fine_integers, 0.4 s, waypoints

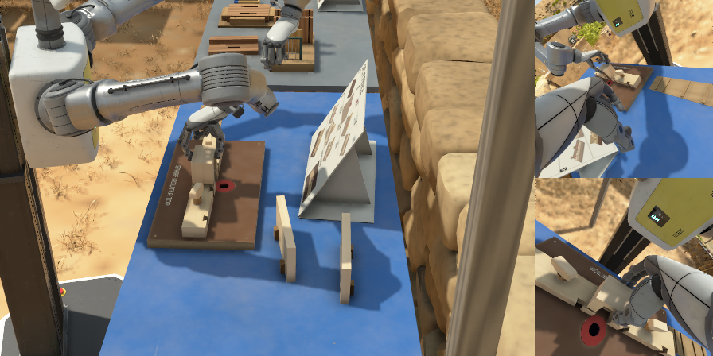R 398 -102 901, 0 -1 -100, -97 26 0, 50, tips 13 17 134, 25 84 135, 7 84 136, -11 47 60. L 663 241 973, 0 0 -100, 70 71 0, 19, tips 16 -25 122, 17 -76 124, 7 -47 80, -11 -44 71. Camera 227 -1806 1923, 16 82 -54, 98 -20 -1
39794,-10204,90141,19097,-24880,73,5040,1314,1741,13397,2537,8389,13539,704,8413,13551,-1069,4699,6004,66280,24083,97283,-11967,-29020,49,1949,1555,-2549,12223,1740,-7555,12356,692,-4681,7990,-1085,-4381,7085

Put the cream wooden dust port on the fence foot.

39812,-10234,89500,19105,-24876,74,5179,1313,1635,13397,2538,8490,13536,719,8521,13549,-1069,4706,6007,66289,24072,97283,-11964,-29019,30,1953,1581,-2561,12201,1733,-7594,12353,694,-4715,7946,-1083,-4380,7094
